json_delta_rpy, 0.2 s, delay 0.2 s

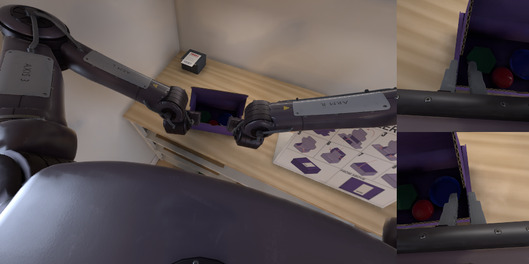R 481 -66 108, 71 5 -71, 3 -100 -4, 16. L 468 147 106, 71 3 -71, 8 -100 3, 16. Base. Camera 118 18 630, 45 12 -88, 26 -97 0

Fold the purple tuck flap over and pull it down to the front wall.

{"right": {"position": {"x": -13.7, "y": -8.6, "z": 8.2}, "rotation": {"roll": -0.8, "pitch": 3.1, "yaw": 0.5}}, "left": {"position": {"x": -18.4, "y": 8.7, "z": 10.2}, "rotation": {"roll": 0.4, "pitch": 3.2, "yaw": 0.0}}}
